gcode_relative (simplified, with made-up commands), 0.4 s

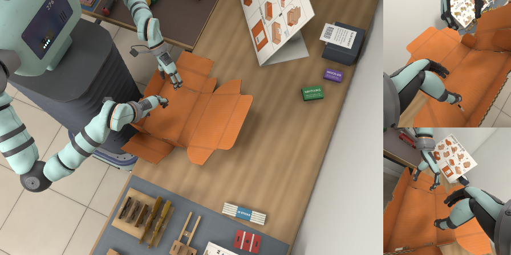R 413 -42 152, 1 14 -99, 51 85 12, 45, tips 13 10 105, 18 67 105, 3 68 105. L 385 96 80, 5 -25 -97, -94 31 -12, 56, tips 13 -5 105, 17 -74 106, 3 -73 105. Base. Camera 808 -354 1212, -23 27 -94, 90 43 -9

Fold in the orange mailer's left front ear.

T1 G91 G1 X0.6 Y6.2 Z-33.8 A-6.3 B0.0 C13.1 S43.5
T1 M100 (thumb) -0.4 -5.4 0.9
T1 M100 (index) 0.0 5.0 0.4
T1 M100 (middle) 0.0 1.2 0.5
T2 G91 G1 X-18.1 Y53.1 Z11.7 A-13.6 B-2.4 C7.4 S51.7
T2 M100 (thumb) 0.1 -4.2 0.2
T2 M100 (index) 0.0 1.7 -0.5
T2 M100 (middle) 0.0 2.4 0.0
